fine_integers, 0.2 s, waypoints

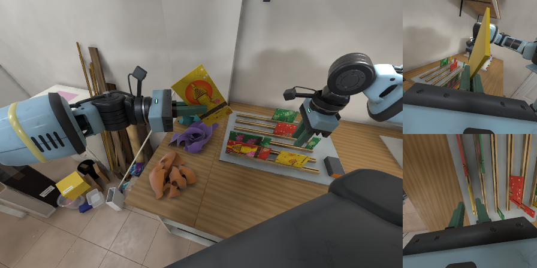R 374 -415 157, 2 4 -100, 83 -56 -1, 26. L 474 -133 280, -21 -98 -5, -98 21 1, 3. Base. Camera 189 -27 510, 64 -23 -73, -34 -94 0
37396,-41521,15724,-27505,-14536,-570,2609,47392,-13298,27983,10867,-13374,10243,323,0,0,0

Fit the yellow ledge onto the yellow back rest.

36772,-42888,13176,-27905,-14380,36,2609,47401,-13296,27984,10877,-13363,10243,24,-8,-10,-2
